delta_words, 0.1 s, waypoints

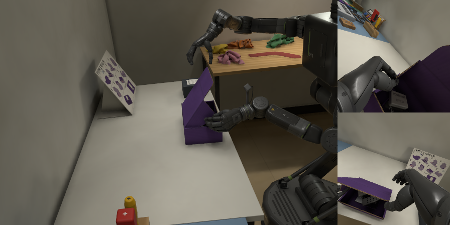R 106 450 1376, -5 93 -37, -100 -5 3, 70, tips 15 4 124, 21 89 126, 4 89 125, -13 90 121, -28 91 108. L 105 627 1144, -87 23 44, 45 0 89, 0, tips 16 -37 124, 17 -52 126, 4 -52 125, -12 -49 121, -28 -50 109. Base. Camera 1546, -4 45 89, 100 10 0

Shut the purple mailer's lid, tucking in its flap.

R left 11 up 6 near 54 tipaway 8 ccw 7 tipright 1 open 1t500499500m500500499r500500500l501500500 L down 3 tipaway 0 close 1t496482494i503515495m500501500r500499501l500501500 B500500500
